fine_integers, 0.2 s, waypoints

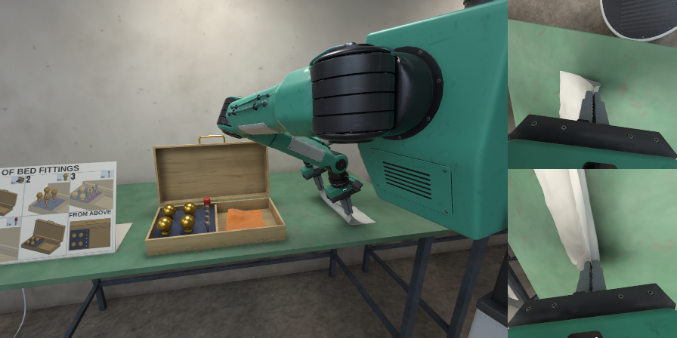R 664 -179 59, -8 -37 -93, 21 90 -37, 3. L 431 -126 57, -7 -35 -93, 20 91 -36, 3. Base. Camera -212 520 494, 88 -37 -30, -39 -92 -2
66388,-17911,5897,-3499,-30284,5891,272,43073,-12644,5733,-3331,-30440,5673,274,0,0,0

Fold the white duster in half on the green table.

67163,-14623,3862,-3351,-29852,7688,546,43732,-9242,3686,-3256,-29913,7445,516,-56,52,2
